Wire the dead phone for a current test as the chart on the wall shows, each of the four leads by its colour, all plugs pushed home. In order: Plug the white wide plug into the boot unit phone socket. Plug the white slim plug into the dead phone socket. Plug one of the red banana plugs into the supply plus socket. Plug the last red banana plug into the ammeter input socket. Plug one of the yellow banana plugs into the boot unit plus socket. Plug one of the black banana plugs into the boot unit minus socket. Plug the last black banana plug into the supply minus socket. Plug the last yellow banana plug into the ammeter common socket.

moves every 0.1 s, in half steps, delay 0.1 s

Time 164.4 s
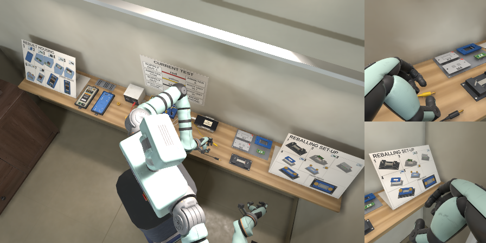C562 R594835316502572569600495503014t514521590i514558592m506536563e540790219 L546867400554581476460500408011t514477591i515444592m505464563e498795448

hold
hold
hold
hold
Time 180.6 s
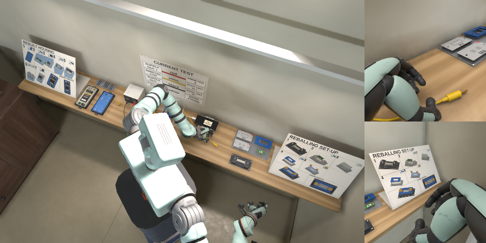C562 R595836316502572569600495503014t514521590i514558592m506536563e540790220 L550892425548581466442500418014t514480590i514442592m505464562e474808456

hold
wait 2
L496498503
hold
L496496501
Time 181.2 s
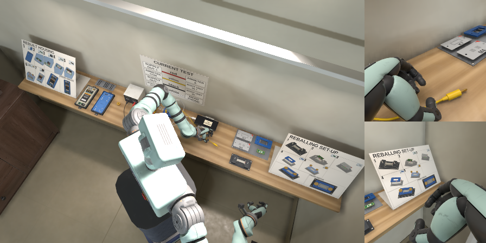C562 R595836316502572569600495503014t514521590i514558592m506536563e540790220 L550893425548581466442500419014t514480590i514442592m505464562e474809456

hold
hold
hold
L518510486t500499500i500502500
L535524472t501494499i501506498m500499498
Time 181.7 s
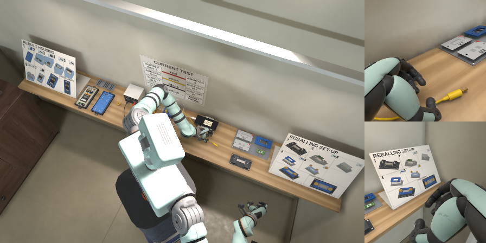C562 R595836316502572569600495503014t514521590i514558592m506536563e540790220 L550893426548581466442500419014t514480590i514442592m505464562e474808456

L531528473t500498500i500502500m500499500
L523526481t501493498i501506498m500500498
L514522489t500501501i499498501m500500501
L505520495
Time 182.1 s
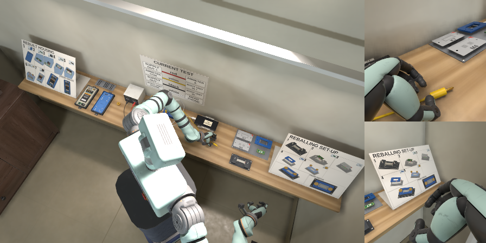C562 R595836316502572569600495503014t514521590i514558592m506536563e540790220 L557900420548581466442500419007t514475589i515447590m505463561e480816449

L501516496
L500510498
L500504500
hold
